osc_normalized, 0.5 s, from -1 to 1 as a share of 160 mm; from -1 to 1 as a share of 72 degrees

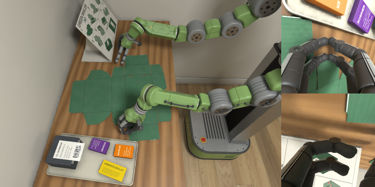R 782 -251 33, 51 -19 -84, 1 98 -21, 63, tips 18 25 95, 18 103 128, -18 103 128, -18 22 98. L 715 288 25, 50 27 -82, 83 10 54, 0, tips 18 6 146, 18 -7 146, -18 -7 146, -18 7 146. Base. Camera 625 634 867, 1 -55 -83, -100 -2 0

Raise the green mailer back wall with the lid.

[-0.111, -0.023, -0.056, 0.004, -0.002, -0.011, 0.02, 0.000, 0.000, 0.000, 0.000, 0.000, 0.000, 0.000, 0.000, 0.000, 0.000, 0.000, 0.000, -0.067, -0.029, -0.052, 0.000, -0.003, -0.011, 0.99, 0.000, 0.000, 0.000, 0.000, 0.000, 0.000, 0.000, 0.000, 0.000, 0.000, 0.000, 0.000, 0.000, 0.000, 0.000]
